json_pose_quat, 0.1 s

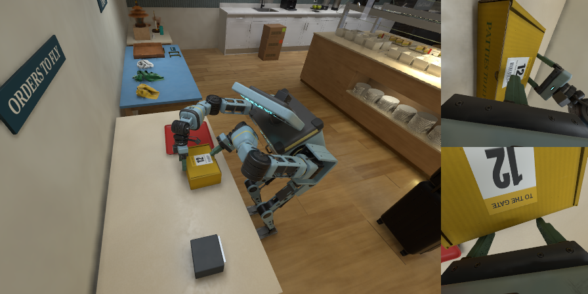R 645 -23 74, 7 24 -97, -3 97 24, 88. L 480 -18 115, 78 1 -62, 62 1 78, 0. Base. Camera 712 734 893, -25 -69 -68, -95 30 5
{"right": {"position": [0.645, -0.023, 0.074], "rotation": [0.036, -0.013, 0.992, 0.123], "gripper": 0.088}, "left": {"position": [0.480, -0.018, 0.115], "rotation": [0.307, 0.633, 0.640, 0.309], "gripper": 0.000}, "base": [0.000, 0.000, 0.000]}

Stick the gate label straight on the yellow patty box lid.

{"left": {"position": [0.492, -0.018, 0.107], "rotation": [0.306, 0.633, 0.640, 0.310]}}
